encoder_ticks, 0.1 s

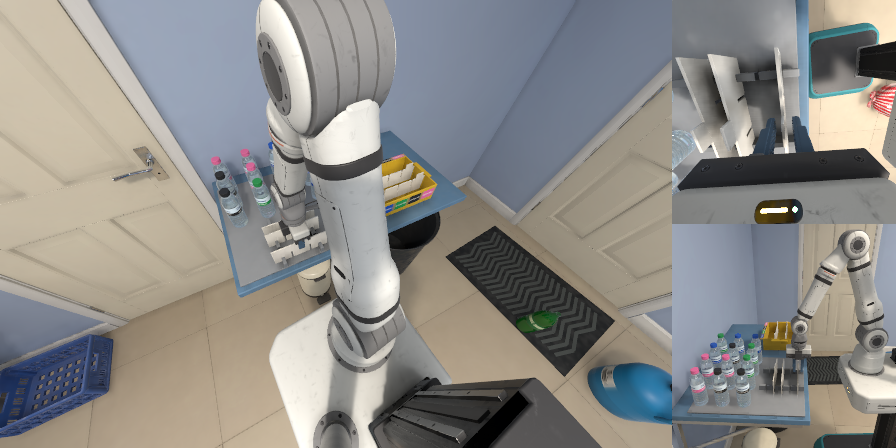R joints -3 13 141 0 25 96, 386 16 80, 1 0 -100, -100 7 -1, 23. Torso joints 529. Base. Camera -12 113 692, 52 -30 -80, -50 -86 0
2017,2200,3651,2053,2335,3144,23,529,0,0,2048

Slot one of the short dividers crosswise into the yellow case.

2017,2200,3651,2053,2336,3144,2,529,0,0,2048
